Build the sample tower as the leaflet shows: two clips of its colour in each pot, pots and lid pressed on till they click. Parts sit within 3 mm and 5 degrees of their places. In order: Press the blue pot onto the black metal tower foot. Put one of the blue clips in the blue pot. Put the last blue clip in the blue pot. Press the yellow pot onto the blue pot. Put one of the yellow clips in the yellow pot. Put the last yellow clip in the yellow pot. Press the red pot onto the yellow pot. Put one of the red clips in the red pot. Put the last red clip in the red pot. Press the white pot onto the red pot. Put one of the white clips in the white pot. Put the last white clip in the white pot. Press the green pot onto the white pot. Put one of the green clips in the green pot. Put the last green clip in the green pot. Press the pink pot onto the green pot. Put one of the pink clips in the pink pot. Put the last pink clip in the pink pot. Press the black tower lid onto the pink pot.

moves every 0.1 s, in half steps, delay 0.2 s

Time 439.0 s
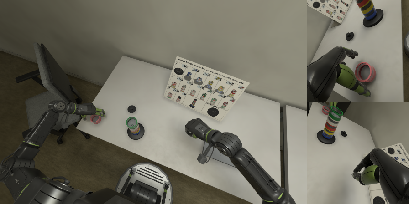C564 R540672291494599508432490573000t515540624i517550625m506545563r490542556l478542551e607640216 L408711322500600500404500472096t515512623i524394624m506394626r490460566l479461559e365656247

R402464517502466504500
R403464516502466504500
R402468517502464504500
R402472517502464504500
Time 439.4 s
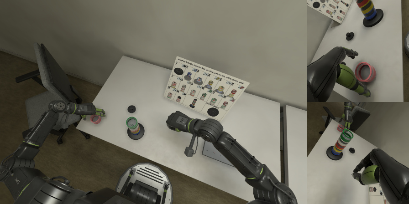C564 R518665296489599506416488552000t515540624i517550625m506545563r490542556l478542551e596639235 L408711322500600500404500472096t515512623i524394624m506394626r490460566l479461559e365656247

R402476517502466504500
R402480517502466504500
R400484518502466504500
R400488518502466504500e403488558
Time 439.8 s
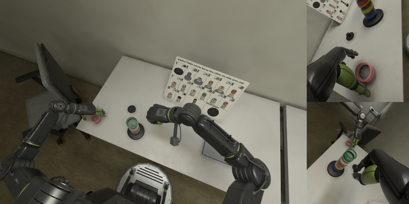C564 R496660300486599504405485528000t515540624i517550625m506545563r490542556l478542551e580638251 L408711322500600500404500472096t515512623i524394624m506394626r490460566l479461559e365656247

R411492515501470503500e411486546
R433494510501478503500
R461496506501486503500
R487496502
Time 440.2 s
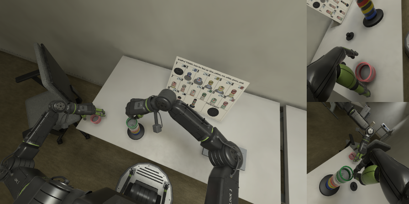C564 R477658304484599501401484506000t515540624i517550625m506545563r490542556l478542551e564636260 L408711322500600500404500472096t515512623i524394624m506394626r490460566l479461559e365656247

R501498498502500501500
hold
hold
hold
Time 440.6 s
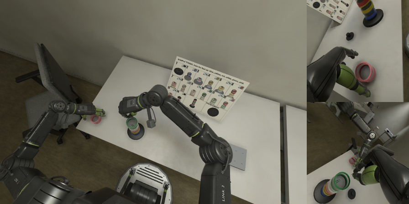C564 R471658305483599500401483499000t515540624i517550625m506545563r490542556l478542551e559636262 L408711322500600500404500472096t515512623i524394624m506394626r490460566l479461559e365656247

R506528494t504512496r500501500 L498510492t500495501i499506501m500506499
R511560490 L497522489t500489501i499512501m500512499
R511568490 L499520490t500485501i500514501m500512500
R506558494t503509497i501492497 L500512496t500487500i500512500m500513500
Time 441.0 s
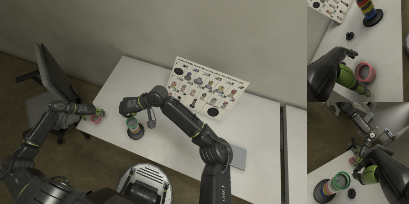C564 R472660305483599500401483500000t515540624i517550625m506545563r490542556l478542551e559637262 L407712321500600500404500472096t515511623i524396625m506396625r490460566l479461559e365657246

R503534495t501503499i500497499 L499506497t500488500i500512500m500513501
R502508497t500499500i500501500 L501502498t500487500i500511500m500512500
R501494498t500497500i500503500 L501500498t500488500i500511500m500512500
R501490498t500495500i500505500 L501494498t500490499i500504499m500504499r500500499
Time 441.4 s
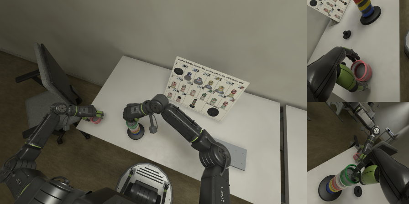C564 R473673304483598500402483500000t515539624i517551626m506545563r490543556l478542551e560645259 L407716320500600500404500472062t515492624i523415626m506415625r490460566l479461559e366658245

R502474497500504500500t500494500i499508500m500500502r500498503l500498503 L503464495502506501500t501475496i499510499m500509498r500500497l500499498
R508456495500508500500t500494500i499508500m500499507r500497504e511472505 L508430495502514501500t503460489i498517497m500516495l501500497
R534446490501520498500t500494500i498509500m500499505r500498506l501498506 L520406491500520500500t504460488i498520497m500519495r500500497l501499497
R562448487499530497500l501500504 L535398489500524500500t504458486i498524495m500523493r500500497l501499498
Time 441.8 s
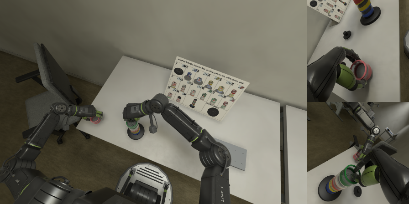C564 R473669304483599500402483502002t515534624i517558625m506544564r490541558l478541552e562642259 L407711320500600500403500475051t515485624i524419625m506419625r490460564l478460558e365655246

R588468484499536497500m500499504l500500502 L551402482500524500500r500500497l501500498
R599492484499536497500r500500502l500500502 L565408479500524500500t504460487r500500497l500500498e494458536
R603510489498538496500r500500502 L570412477498524499500t503463488i497521496m500520494l500500498
R601520496498538496500m500500502r500500502 L570416477497522501500t503467491i498518497m500517496r500499497l500500498
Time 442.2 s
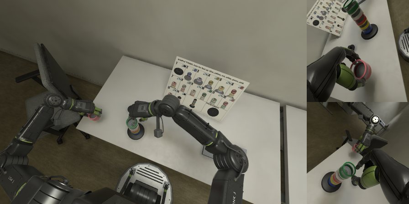C564 R488661302485599504404485525010t515529624i515565625m506543571r490540563l478540557e579638251 L416691318500600501400500492049t515484625i525420625m506420625r490460561l479460555e363646253

R597528506498536496500m500501502r500500502l500500501 L570418477500522500500t502472493i498515498m500515497l500499498
R596534512498536496500e552504445 L573420477500522500500t502474494m500514497r500499498l500499498
R595538514498538496500e544506447 L577422477498524499500t502476495i498514498m500513497r500499498
R596542517499538497500l501499501e540506447 L582426478498524499500t502477495i498513498l500499499
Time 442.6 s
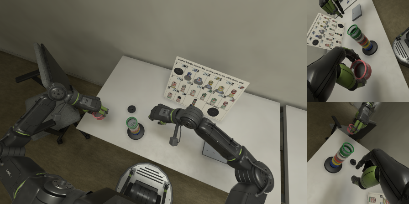C564 R507665302489599506413487548010t515529624i515566626m506543573r490540565l478540558e590640242 L430674314500600501400499508050t515484624i525420625m506420625r490459558l479460553e364640260

R593542513499536497500e534508448 L590436476501522498500t502476495r500499499
R596542505498536496500 L596446474501522498500t502472494i498515498m500515496r500499499
R595538495497538498500 L599460472498524499500t503467491i498518497m500517495
R596538489497538498500 L602472471498524499500t503465490i498519497m499518495
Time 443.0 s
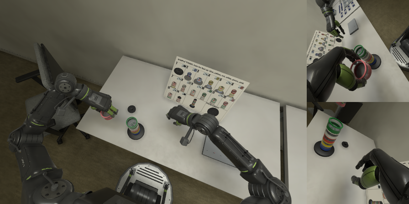C564 R531675306493599508432490573011t515529624i515566626m506543574r490540566l479539560e601642227 L451658309500600500404500528050t515485624i524420625m506420625r490458556l478458551e381646280

R598536483498538496500 L590484476501520498500t503464490
R597534475498538496500 L569492479501514498500e547490534
R592532470497538498500 L536496487e517486515
R589530466497536498500 Lt503467491i498518497m501517496e504494505
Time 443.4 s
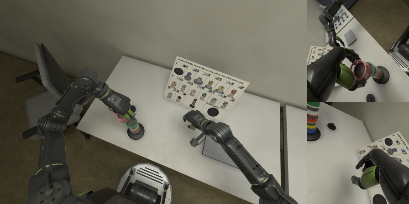C564 R550683304496600507453492588011t515529624i515566626m506543574r490540566l479539560e606643216 L469653304500600500409500543050t515485624i524420625m505420625r490457556l478458551e395648290

R590530464497536498500 Lt503468492i498517497m501516496
R590530461497538498500
R591528460497538498500 Lt503470493i498516498
R591528460497538501500 Lm500515497
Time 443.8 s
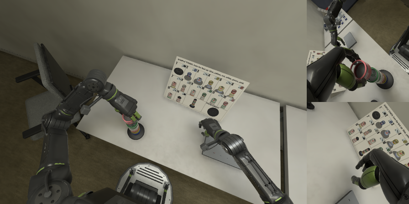C564 R573691295499600505483495598011t515529624i515566626m506543574r490540566l479539560e611641198 L474652302500600500411500545050t515485624i524420625m506420625r490457556l478458551e397646292

R591528460497538501500 Lt502471493
R589532459496536500500
R580546462496536500500 Lm500514496
R567558468496536500500e499502483
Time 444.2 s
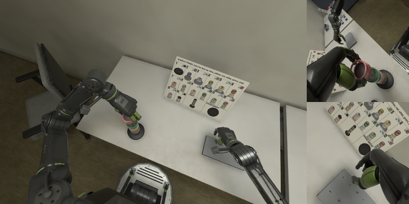C564 R591697287500600503509497600011t515529624i515566626m506543574r490540566l479539560e612639189 L474652302500600500411500545050t516485624i524420625m506420625r490457556l478458551e397646292

R540560480498528499500e497510498
R515550491498518499500
R499530497
hold
